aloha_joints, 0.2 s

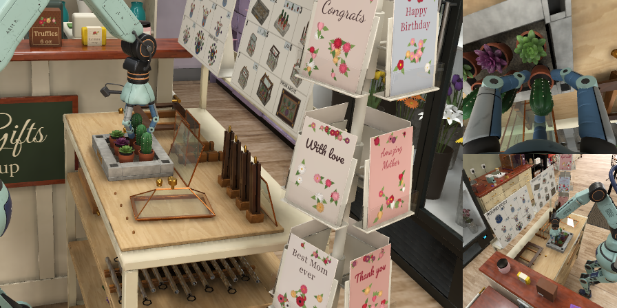R joints -21 23 107 -4 42 -22, 427 167 928, 0 0 -100, 70 71 0, 37, tips 0 -26 146, 25 14 146, -23 13 146. Torso joints 266. Base. Camera 3 -1603 1617, 35 86 -38, 93 -35 7
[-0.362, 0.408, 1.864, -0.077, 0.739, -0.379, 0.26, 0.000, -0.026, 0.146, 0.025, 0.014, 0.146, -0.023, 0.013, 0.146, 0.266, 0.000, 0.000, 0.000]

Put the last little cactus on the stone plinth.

[-0.359, 0.426, 1.872, -0.079, 0.711, -0.379, 0.16, 0.000, -0.014, 0.141, 0.008, 0.005, 0.139, -0.006, 0.003, 0.138, 0.266, 0.000, 0.000, 0.000]
